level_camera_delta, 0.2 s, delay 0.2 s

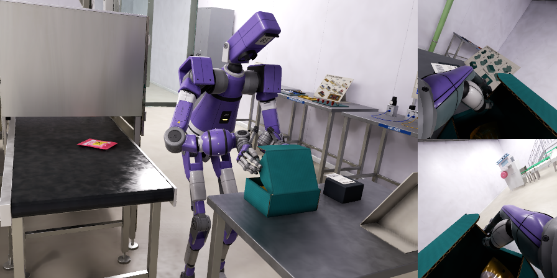R 239 454 1358, 64 35 -69, -70 -10 -71, 2, tips 13 38 124, 21 58 127, 4 54 125, -13 55 121. L 419 458 1441, 10 35 -93, -99 11 -6, 4, tips 13 -35 124, 24 -56 127, 7 -51 125, -10 -43 56. Base. Camera 612, 2 26 97, 100 -9 0

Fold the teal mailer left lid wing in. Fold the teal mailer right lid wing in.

R492529508492495498498t500507498i499486495m500498499 L501528512493504496496t500493498i498511496m500501499r500500500 B500500500
